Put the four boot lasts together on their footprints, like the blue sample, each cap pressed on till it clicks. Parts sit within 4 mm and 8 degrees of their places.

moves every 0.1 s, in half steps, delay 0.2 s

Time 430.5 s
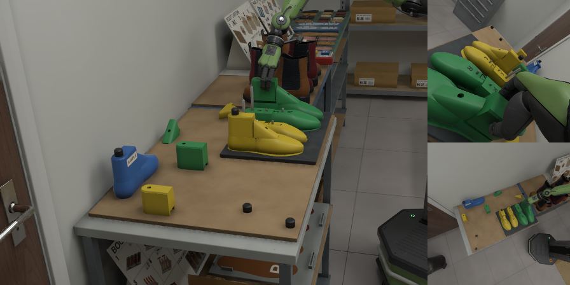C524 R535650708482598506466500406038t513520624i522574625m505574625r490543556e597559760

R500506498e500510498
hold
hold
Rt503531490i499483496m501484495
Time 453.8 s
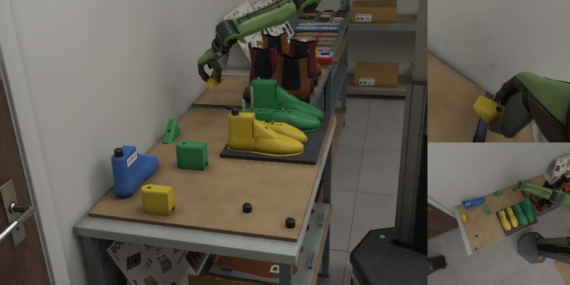C524 R486646722518594529415500553029t515525624i524569625m507569625r490543556e568577713

R498492498503492504500
R498488498507480507500
R501488496509472506500
R504488491511468506500
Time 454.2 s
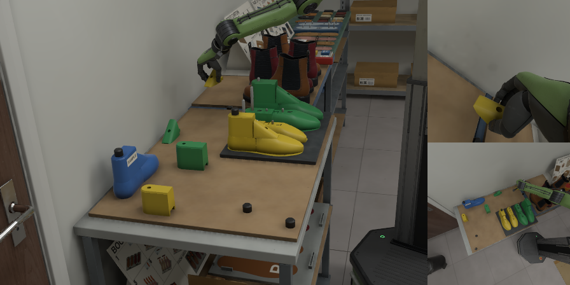C524 R485645722514594532412497547029t515525624i524569625m507569625r490543556e569578716

R509486486511466506500
R517486480511464506500
R524490477509464504500
R532492475509466502500
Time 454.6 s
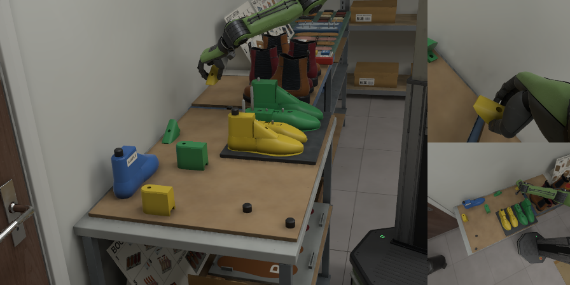C524 R487642720500591542403489524029t515525624i524569625m507569625r490543556e575581727

R536490475509466502500t507545478
R541490472509464502500
R547492470506464501500
R553492471506464499500
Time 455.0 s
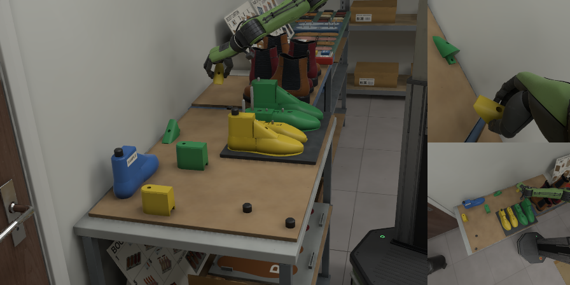C524 R494640715487588546401487497029t516525624i524569625m507569625r490543556e580579739

R556492473506464499500
R558490472504464497500
R556486475504464497500
R552480476502464498500
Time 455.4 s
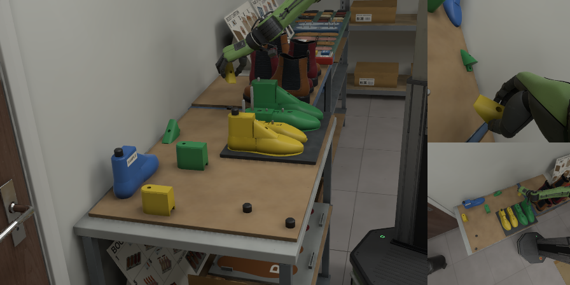C524 R505637709475586545405487471029t517525624i524569625m507569625r490543556e583572750

R537470472498464498500
R521460463496464499500
R505450450494466499500
R492444436494466499500
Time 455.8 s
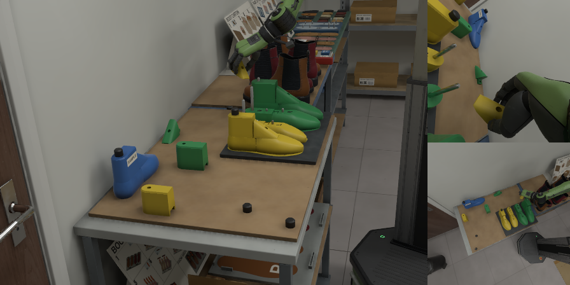C524 R512631703464586536416487446029t517525624i524569625m507569625r490543556e577554757

R491444422493466497500
R499448413495466497500
R515454409497466494500
R527460409498466492500
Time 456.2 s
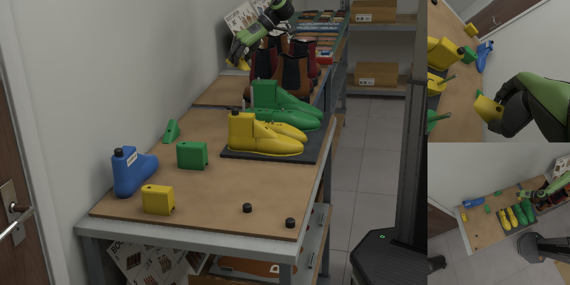C524 R511620687458588523432486428029t517525624i524569625m507569625r490543556e564532747

R542468410502466487500
R552476412504466487500
R564484418505468485500
R570492429507470484500
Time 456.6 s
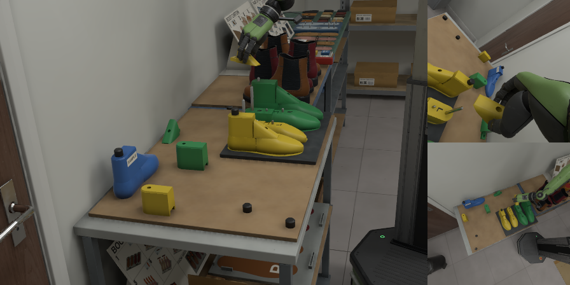C524 R519613668460591513451491413029t517525624i524569625m507569625r490543556e556515731

R559496450508476486500
R539498470504484491500
R520498488
R506498497500498498500
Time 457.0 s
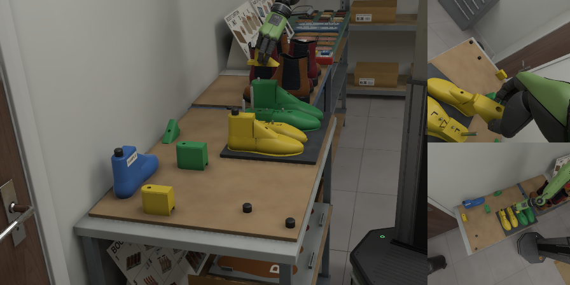C524 R531612656467594511466499406029t517525624i524569625m507569625r490543556e554506716

hold
hold
R500502500502496500500
R502504502504494501500
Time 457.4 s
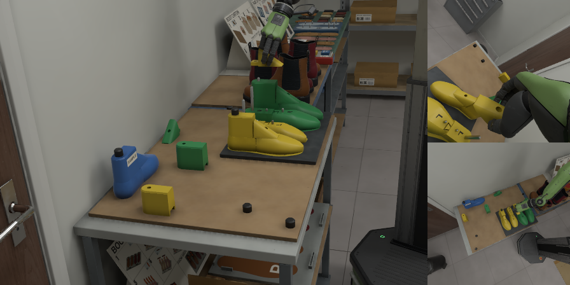C524 R532612656468594511467499406029t517525624i524569625m507569625r490543556e554506716

hold
hold
hold
R500502500
